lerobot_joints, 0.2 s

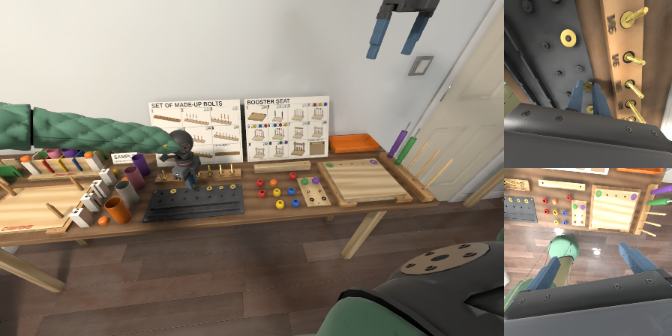R joints 21 119 0 116 124 -97 23, 490 -556 524, 0 0 -100, 0 -100 0, 110. L joints 101 18 -122 97 -82 61 -61, 752 -35 34, 0 0 -100, 70 -71 0, 17. Torso joints 678. Base. Camera 139 -39 619, 69 -30 -66, -40 -92 0
{"right_j1.pos": 20.6, "right_j2.pos": 118.8, "right_j3.pos": 0.3, "right_j4.pos": 116.3, "right_j5.pos": 124.2, "right_j6.pos": -96.6, "right_j7.pos": 23.2, "right_grip.pos": 100, "left_j1.pos": 101.3, "left_j2.pos": 18.2, "left_j3.pos": -121.7, "left_j4.pos": 97.4, "left_j5.pos": -82.4, "left_j6.pos": 60.8, "left_j7.pos": -61.1, "left_grip.pos": 16, "t1.pos": 677.7, "forward.pos": 0.0, "left.pos": 0.0, "turn_left.pos": 0.0}

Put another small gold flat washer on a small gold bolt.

{"right_j1.pos": 20.5, "right_j2.pos": 118.9, "right_j3.pos": 0.4, "right_j4.pos": 116.3, "right_j5.pos": 124.3, "right_j6.pos": -96.6, "right_j7.pos": 23.2, "right_grip.pos": 100, "left_j1.pos": 100.8, "left_j2.pos": 19.8, "left_j3.pos": -118.0, "left_j4.pos": 95.8, "left_j5.pos": -81.9, "left_j6.pos": 64.8, "left_j7.pos": -87.1, "left_grip.pos": 8, "t1.pos": 676.9, "forward.pos": 0.0, "left.pos": 0.0, "turn_left.pos": 0.0}
